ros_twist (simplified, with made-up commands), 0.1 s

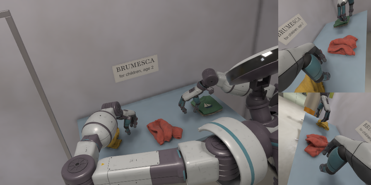R 633 -62 149, 1 -1 -100, 56 83 0, 40, tips 21 29 153, 30 88 155, 6 89 155. L 695 325 141, -1 1 -100, -65 76 1, 46, tips 22 -25 153, 30 -91 155, 6 -92 154. Base. Camera -309 608 1030, 80 -29 -53, -42 -90 -13

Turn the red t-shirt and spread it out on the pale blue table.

right_twist: {linear: {x: -0.027, y: 0.142, z: -0.025}, angular: {x: 0.06, y: 0.04, z: 0.44}}
right_gripper: {position: 0.040}
right_thumb: {thumb_x: 0.000, thumb_y: 0.000, thumb_z: 0.000}
right_index: {index_x: 0.000, index_y: 0.000, index_z: 0.000}
right_middle: {middle_x: 0.000, middle_y: 0.000, middle_z: 0.000}
left_twist: {linear: {x: 0.000, y: 0.000, z: 0.000}, angular: {x: 0.00, y: 0.00, z: 0.00}}
left_gripper: {position: 0.046}
left_thumb: {thumb_x: 0.000, thumb_y: 0.000, thumb_z: 0.000}
left_index: {index_x: 0.000, index_y: 0.000, index_z: 0.000}
left_middle: {middle_x: 0.000, middle_y: 0.000, middle_z: 0.000}
cmd_vel: {linear: {x: 0.000, y: 0.000}, angular: {z: 0.00}}
